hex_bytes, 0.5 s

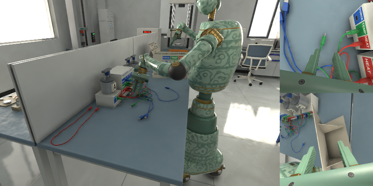R 333 186 1726, -50 75 -42, 1 49 87, 50. L -21 408 967, -27 91 -31, -75 0 66, 30. Base. Camera 499, 0 40 92, 100 -1 0

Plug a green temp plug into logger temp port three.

8008008008008008008B28B17CB9F285D80A70ABB0800800800
